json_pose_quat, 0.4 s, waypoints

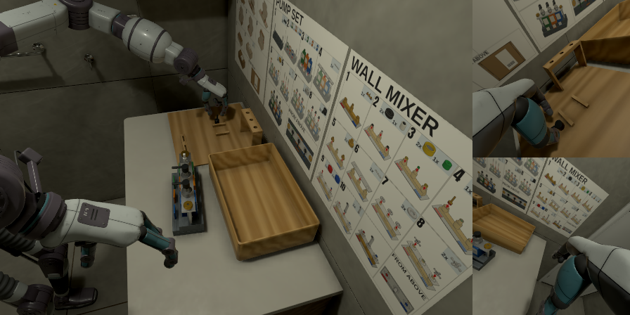R 613 -354 1210, 1 0 -100, 100 0 1, 119, tips 21 -14 152, 30 130 154, 6 130 154. L 819 463 944, 1 -3 -100, -98 18 -1, 18, tips 21 -31 153, 23 -85 155, 8 -55 93. Camera 765 -637 1711, 10 72 -69, 99 -11 2
{"right": {"position": [0.613, -0.354, 1.210], "rotation": [0.002, 0.707, 0.707, 0.003], "gripper": 0.119, "thumb": [0.021, -0.014, 0.152], "index": [0.030, 0.130, 0.154], "middle": [0.006, 0.130, 0.154]}, "left": {"position": [0.819, 0.463, 0.944], "rotation": [0.005, 0.642, -0.767, 0.014], "gripper": 0.018, "thumb": [0.021, -0.031, 0.153], "index": [0.023, -0.085, 0.155], "middle": [0.008, -0.055, 0.093]}}

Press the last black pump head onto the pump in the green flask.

{"right": {"middle": [0.006, 0.130, 0.155]}, "left": {"position": [0.819, 0.462, 0.941], "rotation": [0.004, 0.641, -0.768, 0.013]}}
